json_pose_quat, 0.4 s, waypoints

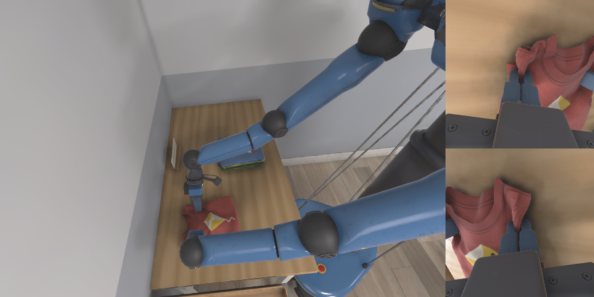R 675 -53 18, 7 38 -92, 2 -93 -38, 7. L 677 88 18, 7 -38 -92, -4 -92 38, 6. Base. Camera 563 336 815, -2 -65 -76, -99 11 -6
{"right": {"position": [0.675, -0.053, 0.018], "rotation": [0.194, -0.980, -0.003, -0.037], "gripper": 0.007}, "left": {"position": [0.677, 0.088, 0.018], "rotation": [0.195, 0.980, -0.012, 0.036], "gripper": 0.006}, "base": [0.000, 0.000, 0.000]}

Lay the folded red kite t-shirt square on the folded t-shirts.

{"right": {"position": [0.675, -0.053, 0.012], "rotation": [0.189, -0.981, -0.002, -0.033], "gripper": 0.006}, "left": {"position": [0.677, 0.088, 0.012], "rotation": [0.196, 0.980, -0.011, 0.032], "gripper": 0.000}}
